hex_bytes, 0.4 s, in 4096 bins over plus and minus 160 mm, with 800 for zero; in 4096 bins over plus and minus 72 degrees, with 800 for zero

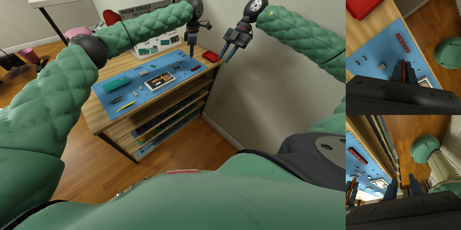R 266 342 582, -42 85 -33, 62 0 -79, 30. L 115 386 714, 8 100 1, -14 2 -99, 12. Base. Camera 506, 0 83 55, 100 0 0

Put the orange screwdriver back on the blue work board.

5494358DC7FC782802B93413A586B38698F462EFF67FF7FD7FD
